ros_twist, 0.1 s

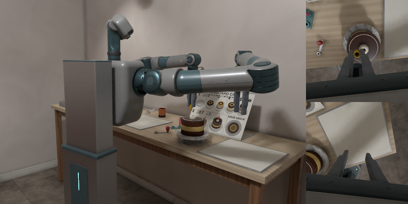R 406 -515 226, 0 1 -100, -64 -77 -1, 52. L 471 -217 216, 0 0 -100, -19 -98 0, 20. Base. Camera -853 -869 475, 81 57 -17, 57 -82 1

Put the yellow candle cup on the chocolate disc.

right_twist: {linear: {x: 0.000, y: 0.000, z: 0.000}, angular: {x: 0.00, y: 0.00, z: 0.00}}
right_gripper: {position: 0.052}
left_twist: {linear: {x: -0.014, y: -0.024, z: -0.078}, angular: {x: 0.00, y: 0.00, z: 0.00}}
left_gripper: {position: 0.012}
cmd_vel: {linear: {x: 0.000, y: 0.000}, angular: {z: 0.00}}
